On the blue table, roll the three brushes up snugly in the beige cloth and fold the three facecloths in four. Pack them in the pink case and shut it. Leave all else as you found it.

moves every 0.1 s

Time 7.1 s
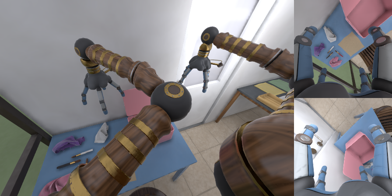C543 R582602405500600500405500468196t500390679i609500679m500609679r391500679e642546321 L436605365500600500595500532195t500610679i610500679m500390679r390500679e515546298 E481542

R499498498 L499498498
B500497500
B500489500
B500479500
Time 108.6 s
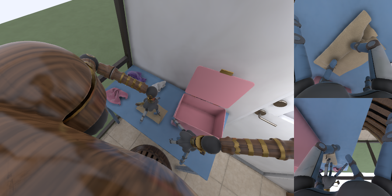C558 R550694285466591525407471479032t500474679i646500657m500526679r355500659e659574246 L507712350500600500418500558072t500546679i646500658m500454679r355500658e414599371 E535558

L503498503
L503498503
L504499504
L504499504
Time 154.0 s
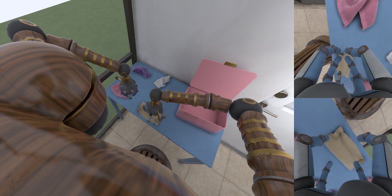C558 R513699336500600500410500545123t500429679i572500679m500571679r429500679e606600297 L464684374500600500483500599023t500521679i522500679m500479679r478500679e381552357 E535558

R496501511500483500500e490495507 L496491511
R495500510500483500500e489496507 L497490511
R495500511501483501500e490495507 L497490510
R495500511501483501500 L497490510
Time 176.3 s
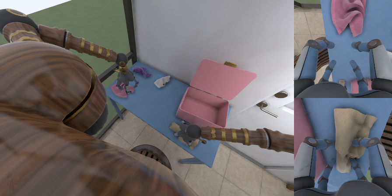C558 R575713301515597521403518485083t500448679i552500679m500551679r448500679e650593256 L460676387500600500483500599080t500550679i549500679m500450678r450500679e380544356 E535558

Rt500508500i491500500m500492500r509500500
Rt500512500i487500500m500488500r512500500
Rt500512500i487500500m500488500r512500500
Rt500512500i487500500m500488500r513500500
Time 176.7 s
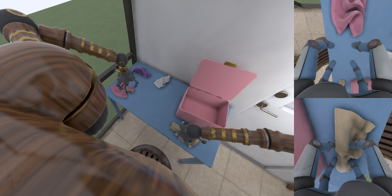C558 R575713301515597521403518485058t500462679i538500680m500539679r461500679e650593256 L460676387500600500483500599080t500550679i549500679m500450678r450500679e380544356 E535558

Rt500512500i487500499m500487500r513500500
Rt500501500i496500499m500497499r503500499
Rt500503499i493500498m500494498r506500498
Rt500504499i494500498m500494498r506500498
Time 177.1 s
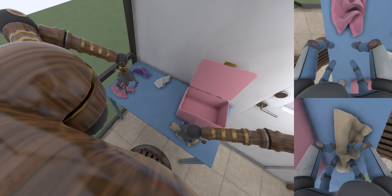C558 R575713301515597521403518485042t500469678i529500678m500530678r470500678e650593256 L460676387500600500483500599080t500550679i549500679m500450678r450500679e380544356 E535558

hold
hold
Ri497499499
Rt500502499i496499499
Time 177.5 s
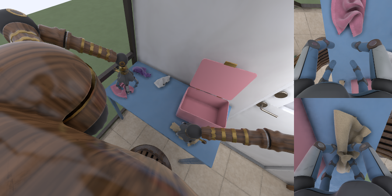C558 R575713301515597521403518485037t500471678i527501678m500528678r472499678e650593256 L460676387500600500483500599080t500550679i549500679m500450678r450500679e380544356 E535558

hold
hold
hold
hold
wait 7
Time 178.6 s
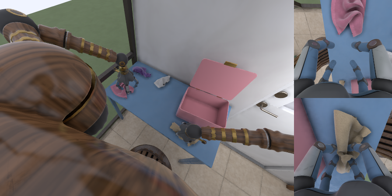C558 R575713301515597521403518485037t500472678i526501678m500527678r472498678e650593256 L460676387500600500483500599080t500550679i549500679m500450678r450500679e380544356 E535558

R500495498
R500491498499500501500
R500490499498500501500r503501499
R500490499498500501500
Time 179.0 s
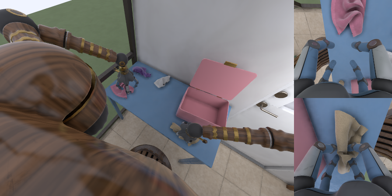C558 R575711301514597520403517485036t500472678i526501678m500527678r473499678e651591256 L460676387500600500483500599080t500550679i549500679m500450678r450500679e380544356 E535558

R500489498498500501500
R498489499498500502500
R490492504497500502500
R482495509496500503500
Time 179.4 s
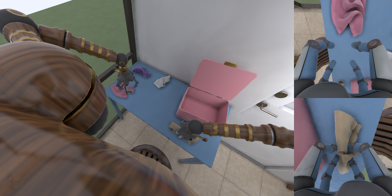C558 R571707302511598515402513484036t500472678i526501678m500527678r473499678e651589258 L460676387500600500483500599080t500550679i549500679m500450678r450500679e380544356 E535558

R476496513495500504500
R473497516495500504500m500497499
R471497516495500504500e480506526
R471497515495500504500
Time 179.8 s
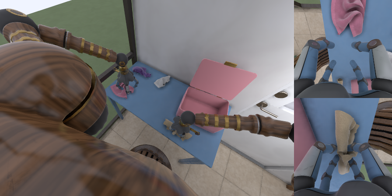C558 R559706309505600507402506483035t500472678i526501678m501527678r473499678e644590267 L460676387500600500483500599080t500550679i549500679m500450678r450500679e380544356 E535558

R472497516495500504500
R472498516495500504500
R472497516495500504500
R471497515495500504500
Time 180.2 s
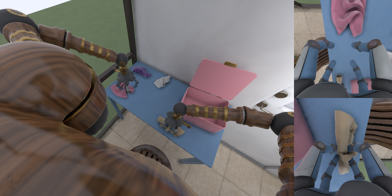C558 R546706316500600499401499483035t500472678i526501678m501526678r473499678e635594277 L460676387500600500483500599080t500550679i549500679m500450678r450500679e380544356 E535558

R471497516495500504500e478507520
R473498515495500504500e477507519
R476498514493500506500e481509513
R479499512491500507500
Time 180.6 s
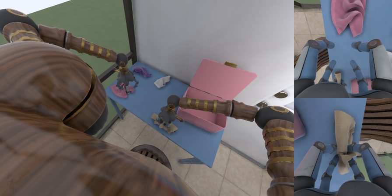C558 R535706323492599488402490484035t500472678i526501678m501526678r473499678e627596284 L460676387500600500483500599080t500550679i549500679m500450678r450500679e381544356 E535558

R482500511490500508500
R482500511490500508500
R482499511490500508500
R481499511490500508500
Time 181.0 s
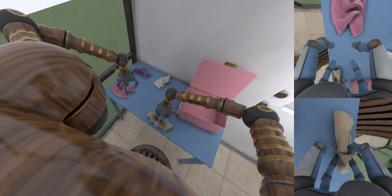C558 R526707328481594472404476486035t500472678i526501678m501526678r473499678e619602288 L460676386500600500483500599080t500550679i549500679m500450678r450500679e380544356 E535558

R482500511490500508500e476515510
R482500511490500508500e473516510
R482500511490500508500e470516510
R482501510490500508500e468515510
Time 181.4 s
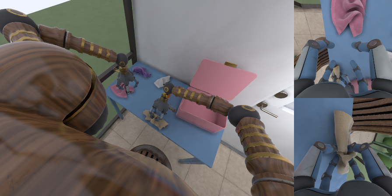C558 R517707333470585457408463491035t500472678i526501678m501526678r473499678e608608292 L460676386500600500483500599080t500550679i549500679m500450678r450500679e380544355 E535558

R489502506490501508500e472516508
R496503503489501508500
R501504502490500508500
R502505500490500508500
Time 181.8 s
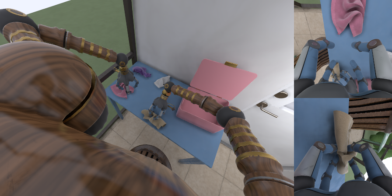C558 R515709334460573444413451499036t500472678i526501678m501526678r473499678e598614293 L460676386500600500483500599080t500550679i549500679m500450678r450500679e381544355 E535558

R502505500489500508500
R501505501489500507500
R501505501490500507500
R501505500491500507500
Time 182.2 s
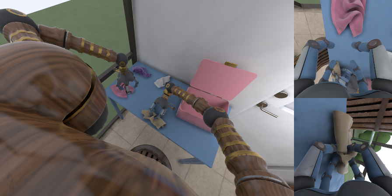C558 R516711335452557433419441508036t500472678i526501678m501527678r473499678e585620295 L460676386500600500483500599080t500550679i549500679m500450678r450500679e381544355 E535558

R501502498494500504500
hold
hold
hold
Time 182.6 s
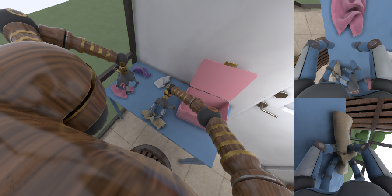C558 R516712335451553431421440510036t500472678i526501678m501526678r473499678e578621296 L461676386500600500483500599080t500550679i549500679m500450678r450500679e381544355 E535558

hold
hold
hold
R499497497
hold
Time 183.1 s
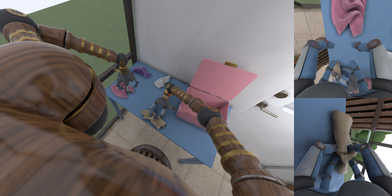C558 R516712335451553431421440510036t500472678i526501678m501526678r473499678e578621296 L461676386500600500483500599080t500550679i549500679m500450678r450500679e381544355 E535558

hold
hold
hold
R501498502
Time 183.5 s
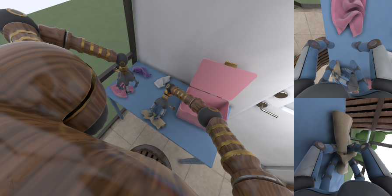C558 R516712335451554431421440510036t500472678i526501678m501526678r473499678e578621296 L460676386500600500483500599080t500550679i549500679m500450678r450500679e381544355 E535558

R502498507
R502498508
R501498507501500499500
R501498507
